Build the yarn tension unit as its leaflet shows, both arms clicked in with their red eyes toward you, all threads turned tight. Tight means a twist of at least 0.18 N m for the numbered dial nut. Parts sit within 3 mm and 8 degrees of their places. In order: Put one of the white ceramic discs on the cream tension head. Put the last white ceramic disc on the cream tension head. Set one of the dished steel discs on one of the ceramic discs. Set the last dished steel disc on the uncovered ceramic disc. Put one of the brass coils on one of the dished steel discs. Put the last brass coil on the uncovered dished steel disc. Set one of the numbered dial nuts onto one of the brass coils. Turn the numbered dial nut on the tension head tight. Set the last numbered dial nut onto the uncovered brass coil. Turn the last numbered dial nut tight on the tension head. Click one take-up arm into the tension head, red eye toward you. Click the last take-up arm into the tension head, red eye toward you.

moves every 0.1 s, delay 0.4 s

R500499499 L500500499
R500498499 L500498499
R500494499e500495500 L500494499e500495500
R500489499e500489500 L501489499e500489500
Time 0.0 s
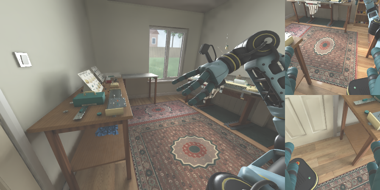C520 R532526327419559505507501600112t519434631i519566631m481566631r481434631e603557290 L404527278581532549552500414112t519566631i519434631m481434631r481566631e383560199 E458520

R501483498e500483499 L501483498e499483500
R501477498e500478500 L500477498e500478500
R501471498e499473502 L500471498e500473501
R500466499e498469504 L500466499e501468502
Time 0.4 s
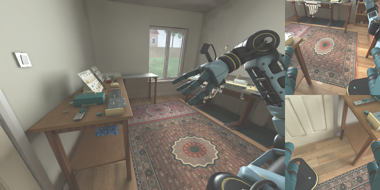C520 R532526327419559505507501600112t519434631i519566631m481566631r481434631e603557291 L404527279581532549552499414112t519566631i519434631m481434631r481566631e383560199 E458520

R500468499e498471504 L500468499e501471502
R500471499e499474503 L500471499e501473502
R500475499e500476500 L500475499e500476500
R500475499e500475500 L501475499e500476500
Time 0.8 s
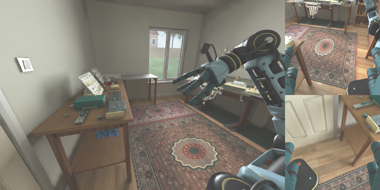C520 R532526327419559505507501600112t519434631i519566631m481566631r481434631e603557291 L404526278581532549552499414112t519566631i519434631m481434631r481566631e383559200 E458520

R500476498e500476499 L501476498e499477500
R500474498e500475500 L500474498e500475500
R500475499e500475500 L500475499e500475500
R500473499e500474501 L500474499e500474500
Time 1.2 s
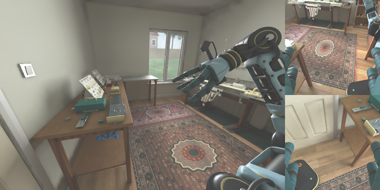C520 R532525327419559505507501600112t519434631i519566631m481566631r481434631e602556292 L404525278581532549552499414112t519566631i519434631m481434631r481566631e383558200 E458520

R500473499e500473500 L500473499e500473500
R501472499e500472500 L500472498e500473500
R501471498e500472500 L500471498e500472500
R501472498e500472500 L501472498e500472500
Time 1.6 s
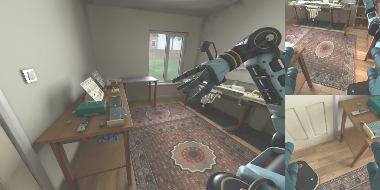C520 R532525327419559505507501600112t519434631i519566631m481566631r481434631e602556292 L404525278581532549552499414112t519566631i519434631m481434631r481566631e383559200 E458520

R500473498e500473500 L501473499e500473500
R500472499e500473501 L500473499e500473500
R500471499e500472501 L500472499e500472501
R500471499e500471500 L500471499e500472500
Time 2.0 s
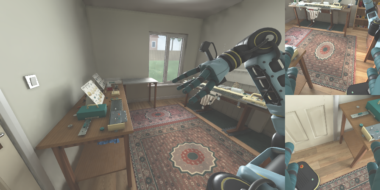C520 R532525327419559505507501600112t519434631i519566631m481566631r481434631e602556292 L404525278581532549552499414112t519566631i519434631m481434631r481566631e383559200 E458520

R500472499e500472499 L501472498e500472500
R500475498e500475500 L501475498e500475500
R500480498e501478497 L500480498e499478498
R500485498e502483495 L500485499e499483498
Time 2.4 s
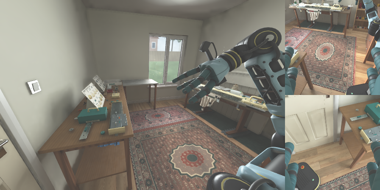C520 R532525327419559505507501600112t519434631i519566631m481566631r481434631e602557292 L404525278581532549552499414112t519566631i519434631m481434631r481566631e383559200 E458520

hold
hold
hold
hold
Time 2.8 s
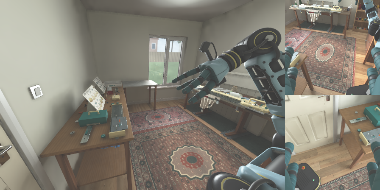C520 R532526327419559505507501600112t519434631i519566631m481566631r481434631e603557291 L404526278581532549552500414112t519566631i519434631m481434631r481566631e383559199 E458520

hold
hold
hold
hold
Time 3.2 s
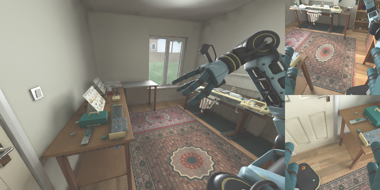C520 R532526327419559505507501600112t519434631i519566631m481566631r481434631e603557290 L404527279581532549552499414112t519566631i519434631m481434631r481566631e383559199 E458520

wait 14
R499501500
R492508506499500496500
R478524517496501490500e492496520
R460547529493502482500e484496536
R442571537492502475500e474498551
R429594536494501470500e463504561
R422610526497498468500
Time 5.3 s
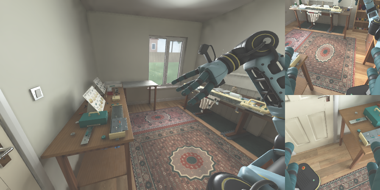C520 R530528328421561505507501600112t519434631i519566631m481566631r481434631e602556293 L404526279581532549552500414112t519566631i519434631m481434631r481566631e383559199 E458520

R421619509500496470500
R424619490503494475500e441538553
R431609473505492482500e442547542
R440593461506491489500e447551529 L501499497
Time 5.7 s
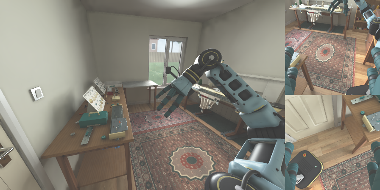C520 R507559341446584498509508599112t519434631i519566631m481566631r481434631e591558312 L404527279581532549552499414112t519566631i519434631m481434631r481566631e383560199 E458520

R452572458505492495500e456546517
R465550463503494499500e468537508
R479528474e481525503
R491512486
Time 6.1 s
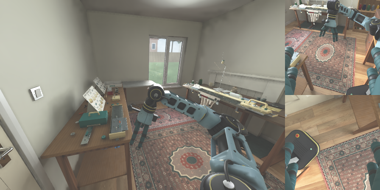C520 R484598336470595498502503600112t519434631i519566631m481566631r481434631e572571327 L404526278581532549552499414112t519566631i519434631m481434631r481566631e384559199 E458520

R498504495501499501500
R500501498
hold
hold
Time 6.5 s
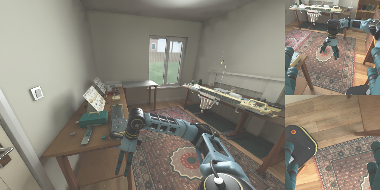C520 R475611326472596499497500600112t519434631i519566631m481566631r481434631e563582330 L404527278581532549552499414112t519566631i519434631m481434631r481566631e384560199 E458520

hold
hold
R501499499
hold
hold
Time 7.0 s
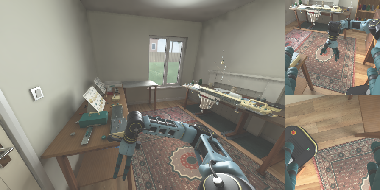C520 R474612326471596499496500600112t519434631i519566631m481566631r481434631e563582330 L404527278581532549552499414112t519566631i519434631m481434631r481566631e383560199 E458520

R501499499 E504502
E523511
E554525
E588541
E613553
E622558
E613553
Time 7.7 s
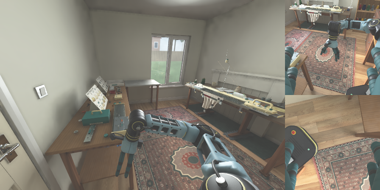C523 R487610328471596503508500600112t519434631i519566631m481566631r481434631e575580321 L411525289587532539541499409112t519566631i519434631m481434631r481566631e381558213 E465524

E586540
hold
hold
hold
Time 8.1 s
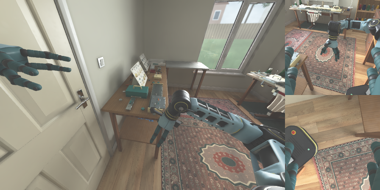C537 R536604322476596516554500584112t519434631i519566631m481566631r481434631e611575274 L451520324595532493493499400112t519566631i519434631m481434631r481566631e389553270 E493537

hold
hold
hold
hold
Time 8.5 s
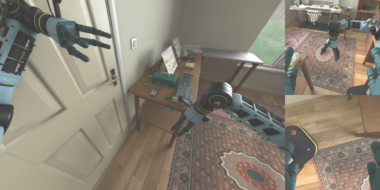C540 R547603317478596519564500577112t519434631i519566631m481566631r481434631e616574261 L463519329593532482481499402112t519566631i519434631m481434631r481566631e395551284 E500540

B500499500
B503496500
B506491499
B510485499
B513480499
B517474499
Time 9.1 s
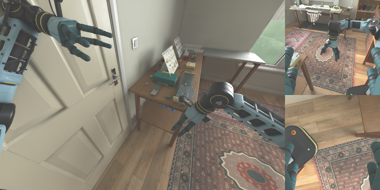C540 R548603317478596519564500577112t519434631i519566631m481566631r481434631e617574261 L464519329593532482481500402112t519566631i519434631m481434631r481566631e396551284 E500540

R502500499 B520469498
B523464498
B525459496
B527453495
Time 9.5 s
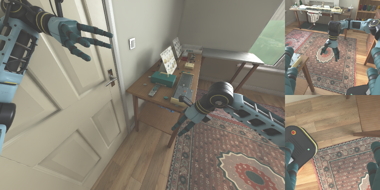C540 R548603317478596519564500577112t519434631i519566631m481566631r481434631e615574260 L464519329593532482481499402112t519566631i519434631m481434631r481566631e394551283 E500540

B530450495
B534447498
B537445498
B538443498
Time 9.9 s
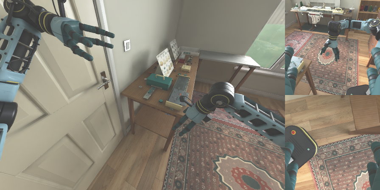C539 R552602320479596519564498577112t519434631i519566631m481566631r481434631e623574264 L467519331593531482481500402112t519566631i519434631m481434631r481566631e403552290 E500540

B540442499
B541440498
B541438496
B541436495
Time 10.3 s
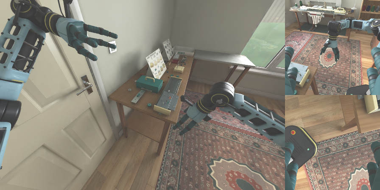C540 R552603319478596518564500577112t519434631i519566631m481566631r481434631e624573259 L468520331593531482481499402112t519566631i519434631m481434631r481566631e404551286 E500540

B541436495
B542434498
B542435498
B539439497
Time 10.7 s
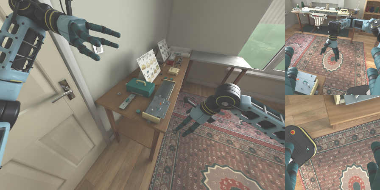C540 R554603317478596519564500577112t519434631i519566631m481566631r481434631e624572255 L470519328593532482481500402112t519566631i519434631m481434631r481566631e402551285 E500540

B537441496
B536443495
R505503501 B535446496
B532447496
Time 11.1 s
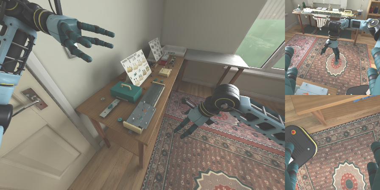C540 R550603313478596519564499577112t519434631i519566631m481566631r481434631e622572253 L466519325593531482481500402112t519566631i519434631m481434631r481566631e398552279 E500540

B531451497
R492502504 B529456497
B527461498
R499500498 B524465498
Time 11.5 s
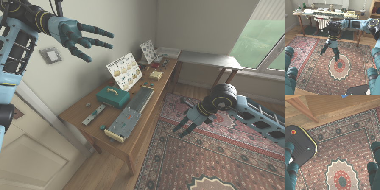C540 R548604317477596519564500577112t519434631i519566631m481566631r481434631e615574260 L464519328593532482481500402112t519566631i519434631m481434631r481566631e393553284 E500540

B520469498
B516474498
B513480499
B510486499
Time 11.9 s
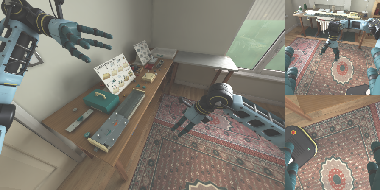C540 R547604317478596518564500577112t519434631i519566631m481566631r481434631e616575259 L463520329593532482481499402112t519566631i519434631m481434631r481566631e394553283 E500540

B506491500
B503496500
B504498500
B509497500
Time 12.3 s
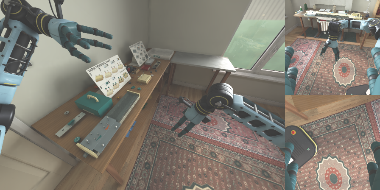C540 R547604317478596519564500577112t519434631i519566631m481566631r481434631e616575260 L463520329593532482481499402112t519566631i519434631m481434631r481566631e394553283 E500540

B515494500
B522491500
B528488500
B534486500
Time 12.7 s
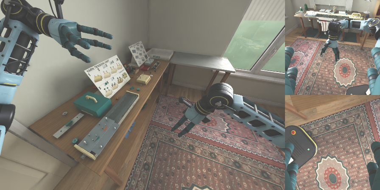C540 R548604317478596519564499577112t519434631i519566631m481566631r481434631e617575261 L463519329593532482481500402112t519566631i519434631m481434631r481566631e395553285 E500540

B540484500
B545482500
B548480500
B552479499
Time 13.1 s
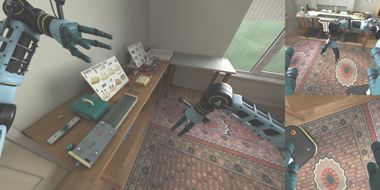C540 R548604317478596519564500577112t519434631i519566631m481566631r481434631e616575261 L464520330593532482481499402112t519566631i519434631m481434631r481566631e395553284 E500540

B555478499
B557477500
B559476500
B560476500
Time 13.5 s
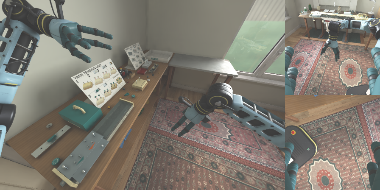C540 R548604317478596519564500577112t519434631i519566631m481566631r481434631e616575261 L464520329593532482481499402112t519566631i519434631m481434631r481566631e395553284 E500540

B560476500
B559476500
B557476500
B555478500
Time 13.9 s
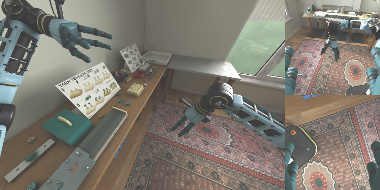C540 R548604317478596519564500577112t519434631i519566631m481566631r481434631e615575257 L464520329593532482481499402112t519566631i519434631m481434631r481566631e393553281 E500540

B552479500
B549480499
B544482500
B539484500
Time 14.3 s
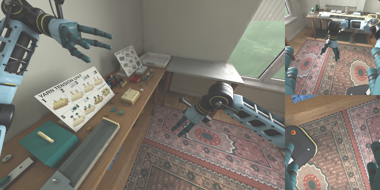C540 R548604317478596519564500577112t519434631i519566631m481566631r481434631e616575260 L464520329593532482481499402112t519566631i519434631m481434631r481566631e394553283 E500540

B534486500
B528489500
B522491500
B516494500
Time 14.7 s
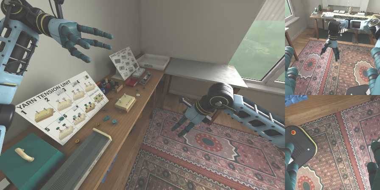C540 R548604317478596518564500577112t519434631i519566631m481566631r481434631e616575259 L464520329593532482481499402112t519566631i519434631m481434631r481566631e394553283 E500540

B509496500
hold
hold
hold
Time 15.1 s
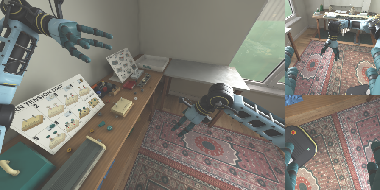C540 R547604317478596519564500577112t519434631i519566631m481566631r481434631e616575259 L463520329593532482481499402112t519566631i519434631m481434631r481566631e394553282 E500540

hold
hold
hold
hold
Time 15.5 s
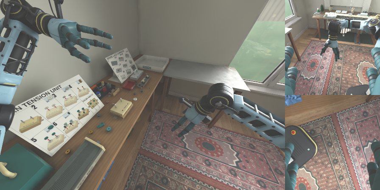C540 R548604317478596519564500577112t519434631i519566631m481566631r481434631e617575260 L463519329593532482481500402112t519566631i519434631m481434631r481566631e395553284 E500540

hold
hold
hold
hold
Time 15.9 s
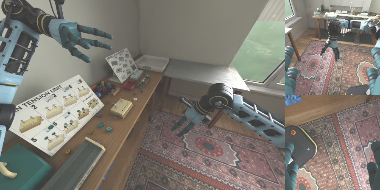C540 R548604317478596519564500577112t519434631i519566631m481566631r481434631e616575260 L464520329593532482481499402112t519566631i519434631m481434631r481566631e395553283 E500540

L489508492496497504500t500490500i500510500m500510500r500490500
L477515484492494509500t500488500i500512500m500512500r500488500
L466521477489491513500t500489500i500511500m500511500r500489500
L461524474488490515500t500489500i500511500m500511500r500489500
L460525473487489516500t500489499i500511500m500511500r500489500
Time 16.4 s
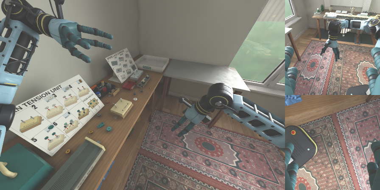C540 R548604317478596519564500577112t519434631i519566631m481566631r481434631e616575260 L463520329593532482482498402111t519563631i519436631m481436631r481564631e394553283 E500540

L460526474487488516500t500489494i500511496m500511496r500489496
L460526474487487516500t500488487i500511490m500511490r500489490
L460526473488487515500t500485482i500515483m500515483r500485483
L460526473488486515500t500491491i500511490m500511490r500489490
